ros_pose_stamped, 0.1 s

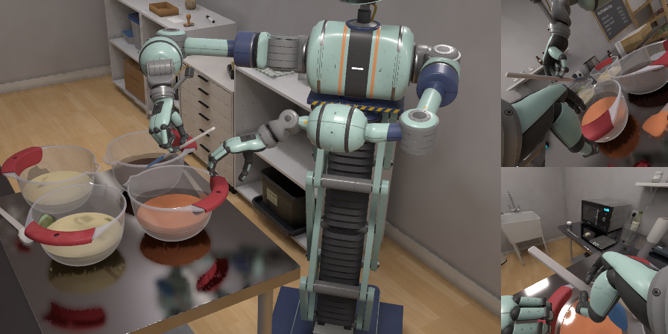R 500 -404 261, 3 48 -88, 98 -17 -6, 7, tips 17 31 106, 18 62 108, 6 45 63, -10 43 56. L 438 -299 175, 13 -32 -94, -34 88 -34, 67, tips 15 -6 124, 21 -88 125, 4 -88 125, -12 -88 122. Camera 1859 98 988, -86 -20 -47, -23 97 1
right_pose: {position: {x: 0.5002, y: -0.4042, z: 0.2611}, orientation: {x: -0.745, y: -0.619, z: -0.170, w: 0.179}}
right_gripper: {position: 0.0067}
right_thumb: {thumb_x: 0.0175, thumb_y: 0.0314, thumb_z: 0.1064}
right_index: {index_x: 0.0180, index_y: 0.0616, index_z: 0.1080}
right_middle: {middle_x: 0.0063, middle_y: 0.0446, middle_z: 0.0629}
right_ring: {ring_x: -0.0103, ring_y: 0.0432, ring_z: 0.0562}
left_pose: {position: {x: 0.4376, y: -0.2995, z: 0.1753}, orientation: {x: -0.180, y: 0.968, z: -0.170, w: 0.034}}
left_gripper: {position: 0.0671}
left_thumb: {thumb_x: 0.0154, thumb_y: -0.0059, thumb_z: 0.1244}
left_index: {index_x: 0.0209, index_y: -0.0880, index_z: 0.1253}
left_middle: {middle_x: 0.0041, middle_y: -0.0881, middle_z: 0.1253}
left_ring: {ring_x: -0.0123, ring_y: -0.0884, ring_z: 0.1216}

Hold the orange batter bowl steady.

right_pose: {position: {x: 0.4970, y: -0.4056, z: 0.2622}, orientation: {x: -0.745, y: -0.619, z: -0.170, w: 0.178}}
right_gripper: {position: 0.0000}
right_thumb: {thumb_x: 0.0167, thumb_y: 0.0333, thumb_z: 0.1046}
right_index: {index_x: 0.0190, index_y: 0.0564, index_z: 0.1051}
right_middle: {middle_x: 0.0063, middle_y: 0.0443, middle_z: 0.0628}
right_ring: {ring_x: -0.0103, ring_y: 0.0429, ring_z: 0.0556}
left_pose: {position: {x: 0.4341, y: -0.2990, z: 0.1751}, orientation: {x: -0.180, y: 0.968, z: -0.170, w: 0.034}}
left_gripper: {position: 0.0674}
left_thumb: {thumb_x: 0.0154, thumb_y: -0.0056, thumb_z: 0.1244}
left_index: {index_x: 0.0209, index_y: -0.0873, index_z: 0.1251}
left_middle: {middle_x: 0.0041, middle_y: -0.0880, middle_z: 0.1253}
left_ring: {ring_x: -0.0124, ring_y: -0.0883, ring_z: 0.1216}
